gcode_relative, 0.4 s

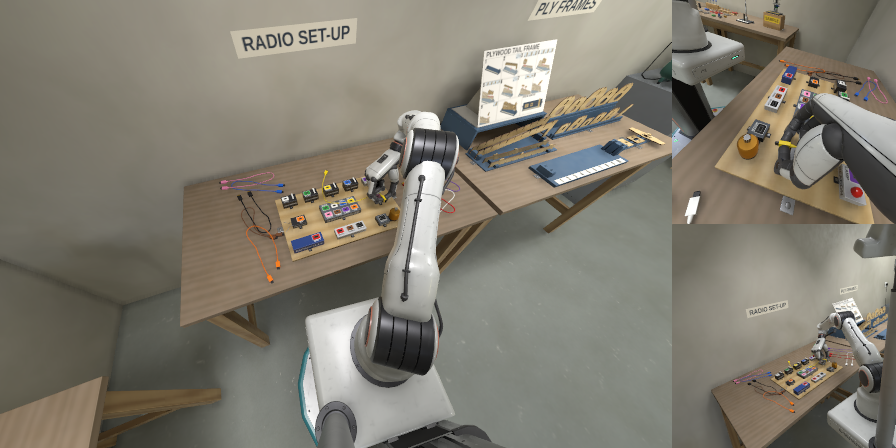R 543 -192 41, -40 -5 -92, -10 99 -1, 0, tips 24 55 154, 27 78 156, 9 64 90, -14 61 79, -31 59 72. Base. Camera 13 137 715, 57 -14 -81, -25 -97 0

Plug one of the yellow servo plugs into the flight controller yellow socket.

G91 G1 X3.4 Y-0.6 Z-16.3
M100 (thumb) -2.0 -10.4 7.2
M100 (index) -2.1 10.0 7.1
M100 (little) -0.2 0.2 -0.9
